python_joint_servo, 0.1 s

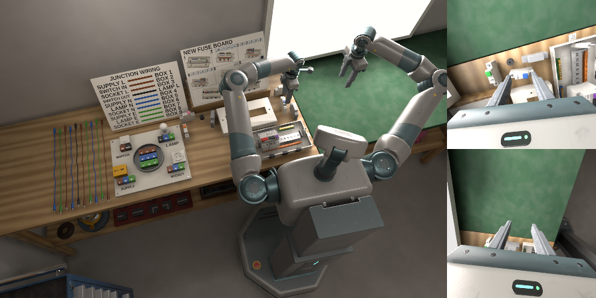R joints 106 54 -86 105 -77 104 -41, 564 -332 238, 0 0 -100, -100 -7 0, 56. L joints 103 2 -107 78 -73 77 -20, 625 -82 98, 0 0 -100, -100 4 0, 56. Torso joints 617. Base. Camera -301 381 1408, 46 -6 -88, -18 -98 -3
right.servo_j([1.846, 0.945, -1.493, 1.828, -1.341, 1.819, -0.722])
right.gripper.move(0.056)
left.servo_j([1.805, 0.040, -1.860, 1.364, -1.277, 1.350, -0.358])
left.gripper.move(0.056)
torso.move(0.617)
base.move(0.000, 0.000, 0.000)

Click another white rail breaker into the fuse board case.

left.servo_j([1.799, 0.038, -1.866, 1.367, -1.285, 1.343, -0.353])
